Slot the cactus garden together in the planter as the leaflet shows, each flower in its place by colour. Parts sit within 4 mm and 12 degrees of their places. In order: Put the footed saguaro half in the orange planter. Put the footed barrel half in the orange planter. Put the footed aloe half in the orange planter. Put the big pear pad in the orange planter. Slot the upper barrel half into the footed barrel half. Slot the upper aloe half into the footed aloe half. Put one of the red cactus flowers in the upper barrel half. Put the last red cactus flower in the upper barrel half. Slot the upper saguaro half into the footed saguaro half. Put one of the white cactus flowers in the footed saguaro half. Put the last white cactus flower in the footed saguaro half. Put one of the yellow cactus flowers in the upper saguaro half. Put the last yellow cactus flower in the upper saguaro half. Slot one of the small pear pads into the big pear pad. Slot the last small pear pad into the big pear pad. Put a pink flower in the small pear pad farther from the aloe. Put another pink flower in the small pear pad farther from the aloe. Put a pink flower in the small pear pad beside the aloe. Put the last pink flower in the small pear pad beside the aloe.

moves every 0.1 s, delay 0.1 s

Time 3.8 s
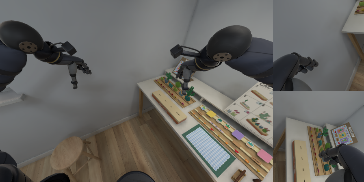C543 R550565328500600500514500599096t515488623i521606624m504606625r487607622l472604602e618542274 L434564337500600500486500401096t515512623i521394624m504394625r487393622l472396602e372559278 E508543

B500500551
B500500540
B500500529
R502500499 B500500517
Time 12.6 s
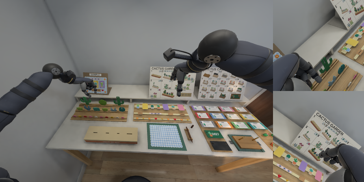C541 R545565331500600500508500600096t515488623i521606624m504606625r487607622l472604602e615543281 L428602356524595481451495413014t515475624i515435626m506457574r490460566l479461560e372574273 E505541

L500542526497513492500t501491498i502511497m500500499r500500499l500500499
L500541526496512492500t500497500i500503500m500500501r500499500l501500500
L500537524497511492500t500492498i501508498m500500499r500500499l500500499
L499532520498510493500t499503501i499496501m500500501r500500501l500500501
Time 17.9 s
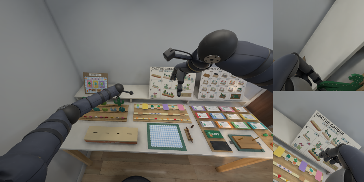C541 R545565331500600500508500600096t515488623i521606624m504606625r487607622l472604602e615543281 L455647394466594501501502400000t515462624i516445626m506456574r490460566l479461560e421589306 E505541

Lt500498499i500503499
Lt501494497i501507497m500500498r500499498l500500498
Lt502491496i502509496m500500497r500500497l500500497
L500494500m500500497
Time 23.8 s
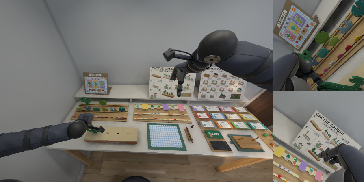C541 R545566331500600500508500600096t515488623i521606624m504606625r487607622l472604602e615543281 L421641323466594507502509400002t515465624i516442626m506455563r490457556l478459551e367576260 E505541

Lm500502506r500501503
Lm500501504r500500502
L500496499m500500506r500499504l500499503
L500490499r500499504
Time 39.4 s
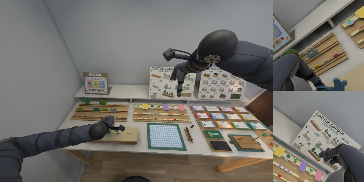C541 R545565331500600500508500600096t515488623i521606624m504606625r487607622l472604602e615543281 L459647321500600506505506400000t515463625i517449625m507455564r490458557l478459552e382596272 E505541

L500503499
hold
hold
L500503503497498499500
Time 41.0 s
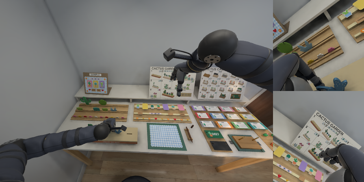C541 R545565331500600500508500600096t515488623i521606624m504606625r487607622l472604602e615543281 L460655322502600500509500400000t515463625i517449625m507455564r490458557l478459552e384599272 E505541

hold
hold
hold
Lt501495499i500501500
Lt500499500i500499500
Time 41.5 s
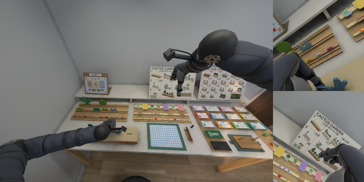C541 R545565331500600500508500600096t515488623i521606624m504606625r487607622l472604602e615543281 L460656322502600500509500400000t515463625i517449625m507455564r490458557l478459552e384600272 E505541

Lt500502500i500499500
Lt500503500i500498501
Lt500504499i499496501
Lt500506499i498487501m500501503r500500502l500500502
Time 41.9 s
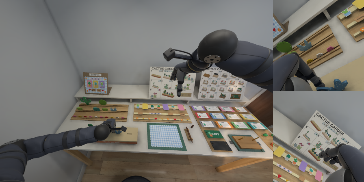C541 R545565331500600500508500600096t515488623i521606624m504606625r487607622l472604602e615543281 L460656322502600500509500400000t515467625i517449625m507455564r490458557l478459552e384600272 E505541

Lt501507499i498484501m500501505r500502503
Lt501502500i499490500m500501507r500501506l500502505
Lt500497500i500498499
Lm499500505r500500504l500500503
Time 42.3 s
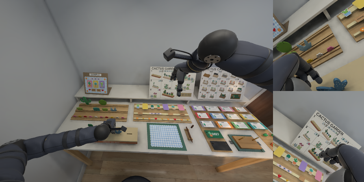C541 R545565331500600500508500600096t515488623i521606624m504606625r487607622l472604602e615543281 L460656322502600500509500400011t515472624i515435626m507456570r490460562l478460556e384600272 E505541

L500496499m499500502l500500502
L500490497t500499500m500500502r500500502
L498484500m500500501r500500502
L495479507l501500501
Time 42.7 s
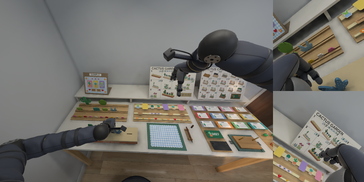C541 R545565331500600500508500600096t515488623i521606624m504606625r487607622l472604602e615543281 L460654321502600500509500400006t515468624i516438626m506457573r490460565l478461558e384599272 E505541

L489479520m500500501e493483507
L481485533
L475491540499501500500
L473494542
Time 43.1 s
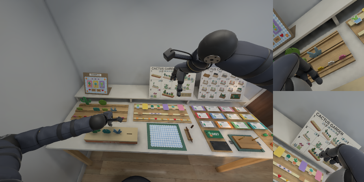C541 R545566331500600500508500600096t515488623i521606624m504606625r487607622l472604602e615543281 L454646332502600500509500400006t515468624i516438626m506457574r490460566l479461559e381593274 E505541

L474495543500502500500
L474497542
L474498543501501500500
L474499543501501501500
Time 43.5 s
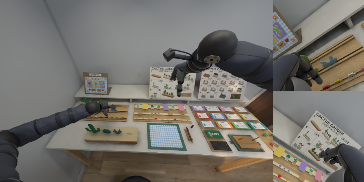C541 R545566331500600500508500600096t515488623i521606624m504606625r487607622l472604602e615543281 L442645350501600499506499400006t515468624i516438626m506457574r490460566l479461559e379588275 E505541

L474499542501502501500e505494512
L474500542e506494513
L474501542500501500500
L475502542500501500500
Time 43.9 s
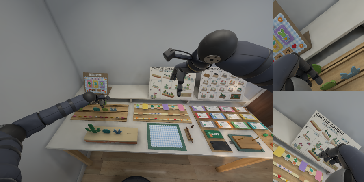C541 R545565331500600500508500600096t515488623i521606624m504606625r487607622l472604602e615543281 L431645369501600499504499400006t515468624i516438626m506457574r490460566l479461559e381586280 E505541

L475503543501502500500
L475506542
L476508538501501501500
L480511532
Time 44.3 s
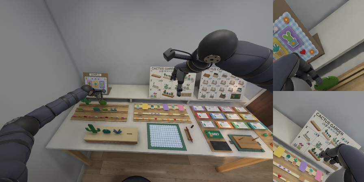C541 R545565331500600500508500600096t515488623i521606624m504606625r487607622l472604602e615543281 L420647387501600499502499400006t515468624i516438626m506457574r490460566l479461559e388586288 E505541

L487513522
L495514509
L500512501
L500507499
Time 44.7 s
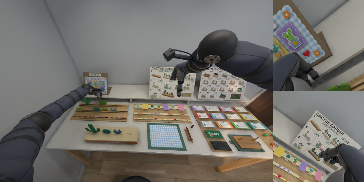C541 R545565331500600500508500600096t515488623i521606624m504606625r487607622l472604602e615543280 L415652395500600499501499400006t515468624i516438626m506457574r490460566l479461559e396587294 E505541

L500502500500500500500
L500500500
hold
hold
L500509499
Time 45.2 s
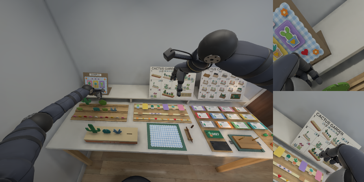C541 R545565331500600500508500600096t515488623i521606624m504606625r487607622l472604602e615543280 L415653395500600500501500400006t515468624i516438626m506457574r490460566l479461559e396588294 E505541

L501518499
L501519499
L500514500
L500508500
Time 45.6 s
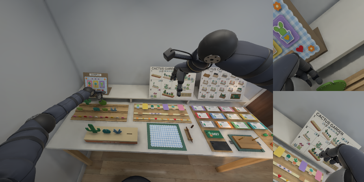C541 R545565331500600500508500600096t515488623i521606624m504606625r487607622l472604602e615543281 L415659395500600500501500400006t515468624i516438626m506457574r490460566l479461559e399590295 E505541

hold
hold
Lt500496500i500504500
Lt500495500i500505500
Li500505500
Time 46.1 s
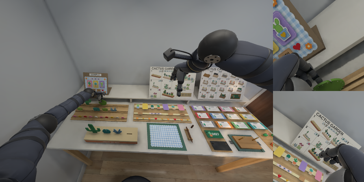C541 R545565331500600500508500600096t515488623i521606624m504606625r487607622l472604602e615543281 L415661395500600500501500400004t515467624i516440626m506457574r490460566l479461559e399591295 E505541

Lt500495500i501506500
Lt500496500i501506500
Lt500496500i501506500
L500499500t500499499i500503499
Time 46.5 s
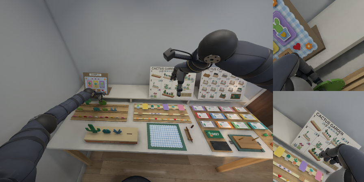C541 R545565331500600500508500600096t515488623i521606624m504606625r487607622l472604602e615543281 L415661395500600500501500400000t515462625i516445626m506457574r490460566l479461559e399591295 E505541

L500494500t501494498i501506498m500500499r500500499l500500499
L501486499t501492497i501507497m500500497r500500497l500500497
L504475496t501488497i501505498e486488496
L509469490t501489497i501505498m500500497r500500497
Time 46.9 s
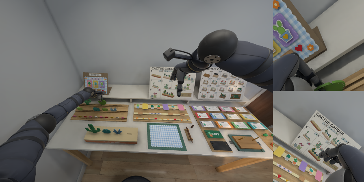C541 R545565331500600500508500600096t515488623i521606624m504606625r487607622l472604602e615543280 L415658394500600500501500400000t515464625i517449625m506456573r490460565l479460558e398590294 E505541

L518469480m500500497r500500497l501499498
L527472471500500500500t501489497m500500497l501499498
L533479464501499500500m500500497r500500497l500499498
L535485462
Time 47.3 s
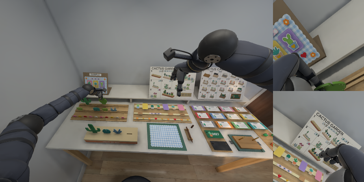C541 R545565331500600500508500600096t515488623i521606624m504606625r487607622l472604602e615543281 L423645387500600500501500400000t515463625i517449625m506456569r490460561l479460555e389586290 E505541

L536490461m500500497r500499497l500500498
L537492462500500500500
L537495461500499500500
L537497461500499499500t502489497m500499498r499499499l500499499e500504497
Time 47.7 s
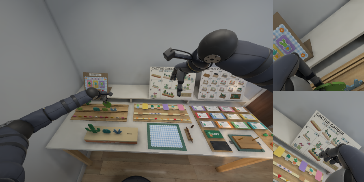C541 R545565331500600500508500600096t515488623i521606624m504606625r487607622l472604602e615543281 L438639370500600502502502400000t515463625i517449625m506456566r490459558l479459553e385586284 E505541

L537499460e502505499
L537500460500500500500
L537501461500499500500
L537502461500499500500
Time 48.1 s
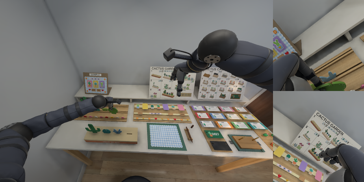C541 R545565331500600500508500600096t515488623i521606624m504606625r487607622l472604602e615543281 L454638353500600503504503400000t515463625i517449625m506455564r490458558l478458552e386589283 E505541

L537503461
L537504461501500500500
L536506461e523519507
L535507462500499500500e526519507
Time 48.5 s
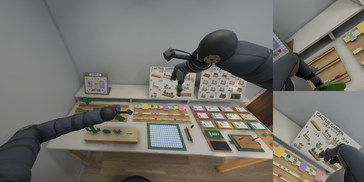C541 R545565331500600500508500600096t515488623i521606624m504606625r487607622l472604602e615543281 L470640336500600504505504400000t515463625i517449625m506455564r490458557l478458552e393597285 E505541

L531509467500499500500e526520504
L525512473e523519501
L516513484e514513499
L507513493t502488497i500504499r500499500e506507497
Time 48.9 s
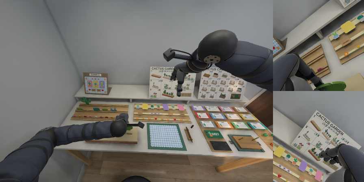C541 R545566331500600500508500600096t515488623i521606624m504606625r487607622l472604602e615543281 L483644322500600505506505400000t515463625i517449625m506455564r490458557l478458552e403605287 E505541

L501509498e501503498
hold
hold
Lt502490496i501508497
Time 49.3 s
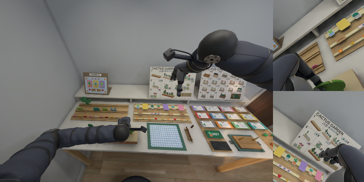C541 R545565331500600500508500600096t515488623i521606624m504606625r487607622l472604602e616543281 L485647320500600505506505400000t515461625i516447626m506455564r490458558l478458552e405607286 E505541

hold
L500502501499501499500
L500505501498501498500
L499506500499501498500
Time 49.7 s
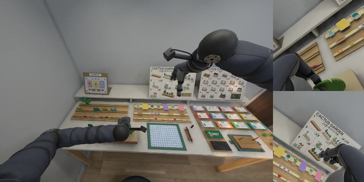C541 R545565331500600500508500600096t515488623i521606624m504606625r487607622l472604602e615543281 L485648320501600504505504400000t515460624i516446626m506455564r490458558l478458552e405607286 E505541

L500505500
L500505500
L500505500
L500504500
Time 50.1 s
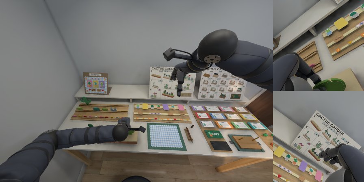C541 R545565331500600500508500600096t515488623i521606624m504606625r487607622l472604602e615543281 L485650320503600503504503400000t515460624i516446626m506455564r490458558l478458552e404608285 E505541

hold
Lt502493498
hold
L499502499
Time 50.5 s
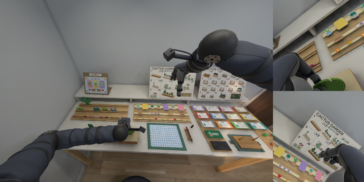C541 R545565331500600500508500600096t515488623i521606624m504606625r487607622l472604602e615543281 L485651320503600504504504400000t515459624i516445626m506455564r490458558l478458552e404608285 E505541

L499501498502501500500
L499499497506501500500
L498499497508502500500
L499499497508502500500
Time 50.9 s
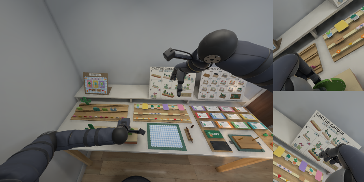C541 R545565331500600500508500600096t515488623i521606624m504606625r487607622l472604602e615543281 L485650320503600509503509400000t516460624i516446626m506455564r490458558l478458552e403608284 E505541

L500499498
hold
hold
L500499500
hold
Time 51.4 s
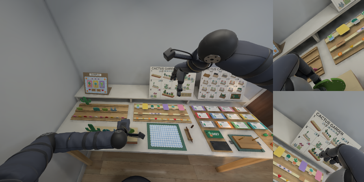C541 R545565331500600500508500600096t515488623i521606624m504606625r487607622l472604602e615543281 L485650319503599515502515401000t516460624i516446626m506455564r490458558l478458552e402609282 E505541

L499502500
L500506500
L500506500
hold
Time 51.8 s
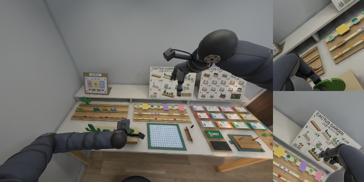C541 R545565331500600500508500600096t515488623i521606624m504606625r487607622l472604602e615543281 L484651319503599515502514401000t516460624i516446626m506455564r490458558l478458552e402609282 E505541

hold
Lt501492498i502510497
hold
L500503500
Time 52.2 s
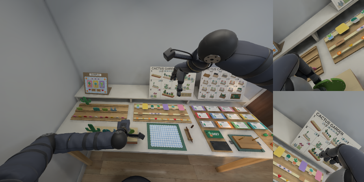C541 R545565331500600500508500600096t515488623i521606624m504606625r487607622l472604602e615543281 L484652319503599515502514401000t516460624i516446626m506455564r490458558l478458552e402609282 E505541

L500506500
L500506500
L500504500
hold
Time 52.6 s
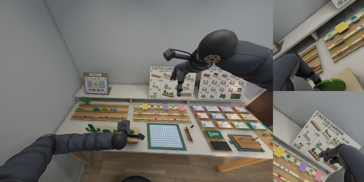C541 R545565331500600500508500600096t515488623i521606624m504606625r487607622l472604602e615543281 L484654320503599514502514401000t516460625i517446626m506455564r490458558l478458552e402610281 E505541

hold
L500500500
hold
Lt500494498i500507498
Lt500498499i500502499
Lt500501500i500499500
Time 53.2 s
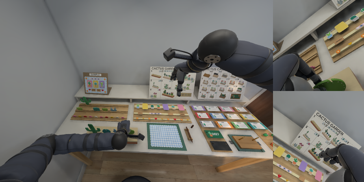C541 R545565331500600500508500600096t515488623i521606624m504606625r487607622l472604602e615543281 L484654320503599515502514401000t515460625i516445626m506455564r490458558l478458552e402610281 E505541

Lt500502500i500498500
Lt501502500i500493501
Lt500503499i499493500
Lt500506499i499487499m500501505r500502503l500500502
Lt500505499i499490499m500500506r500502504l500502505
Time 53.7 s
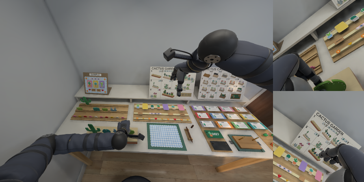C541 R545565331500600500508500600096t515488623i521606624m504606625r487607622l472604602e615543281 L484654320503599514502514401000t516464625i517445626m506455564r490458558l478458552e402610281 E505541

Lt500503500i499495498m500500506r500502504l500501504
Li500500499m500499504r500502503
L500499500t500499500i500502500m500500502r500501503l500500502
L500493500m500500502e500496505
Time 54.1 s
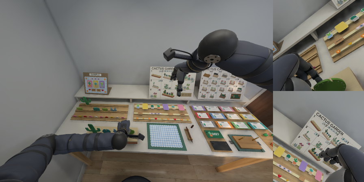C541 R545565331500600500508500600096t515488623i521606624m504606625r487607622l472604602e615543281 L484654320503599515502514401008t515469624i516437625m506456571r490460562l478460556e402610281 E505541

L499487501m500500502e499494506
L492483505r500499502l501500501e493490504
L483482512
L471486520499500501500m500501501
